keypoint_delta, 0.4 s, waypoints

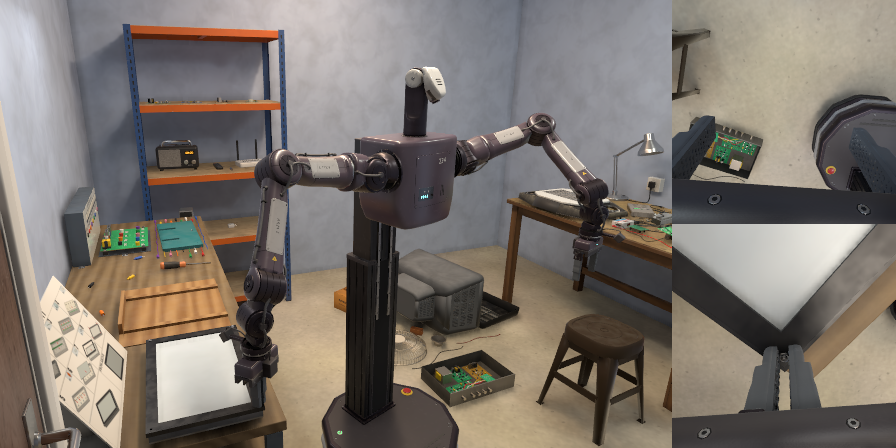R -177 714 943, 0 100 0, 41 0 91, 8. L 841 628 1503, 0 100 0, -76 0 -65, 110. Base. Camera 1525, 0 29 96, 100 0 0

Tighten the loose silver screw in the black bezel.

R499500499493500519508500483 L500500500 B500500500
